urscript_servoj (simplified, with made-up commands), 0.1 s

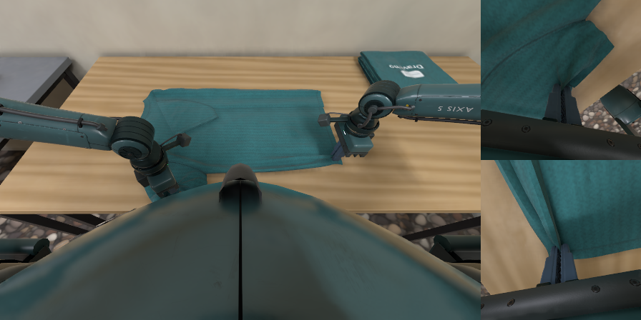R joints 99 59 -123 109 -94 65 -40, 411 -292 815, -1 -1 -100, 100 0 -1, 4. L joints 96 51 -123 132 73 -66 26, 305 188 815, -1 -1 -100, -85 -53 1, 4. Torso joints 363. Base. Head 0 57. Camera 98 0 1277, 54 0 -84, 0 -100 0
right: servoj([1.7205, 1.0253, -2.1470, 1.9072, -1.6456, 1.1312, -0.6968])
right: rq_move(247)
left: servoj([1.6670, 0.8881, -2.1474, 2.3008, 1.2797, -1.1530, 0.4463])
left: rq_move(247)
set_torso([0.363])
set_base([0.000, 0.000, 0.0000])
set_head([0.0002, 1.0007])

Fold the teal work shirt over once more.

right: servoj([1.7152, 1.0234, -2.1490, 1.9010, -1.6484, 1.1250, -0.6989])
right: rq_move(255)
left: servoj([1.6637, 0.8877, -2.1495, 2.2963, 1.2765, -1.1509, 0.4437])
left: rq_move(255)
set_head([0.0010, 0.9982])
